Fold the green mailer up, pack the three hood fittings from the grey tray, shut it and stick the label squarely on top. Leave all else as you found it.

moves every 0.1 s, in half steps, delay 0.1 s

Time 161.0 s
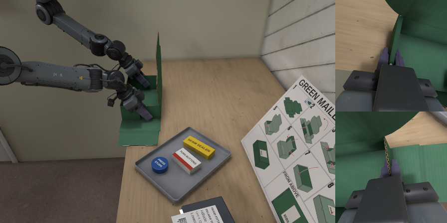C536 R478653450556583503504501400007e387567395 L473649510559581500504497400017e365570543

hold
L500504506506494502500
hold
R494504504501502498500 L500504504506498502500
R495498502501508498500 L499504504506506502500
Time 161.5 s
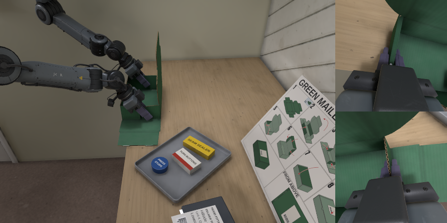C536 R478653450556583503504501400007e387567395 L474649510559581500503498400017e365570544

R494494504501508498519 L499504504506508502500
R499494504
R504494501501502498500
R502496501 L500504500
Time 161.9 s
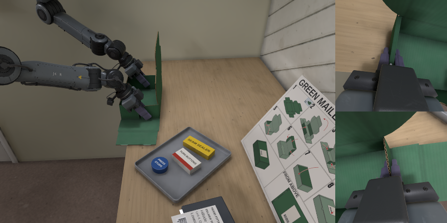C536 R478653450556583500500501400009e387567396 L473650510558581499499499400015e365570545

hold
R498502499
R498488499 L500502500
R492466499 L500498500
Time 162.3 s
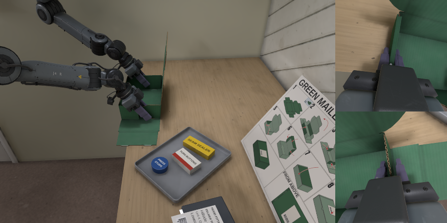C536 R478652450557582500499501400026e387567396 L473650510558581499499500400014e365570545

R483448495
R474438494 L502498501500500500500
R469440485500500500494 L502498501
R464446471e478484443
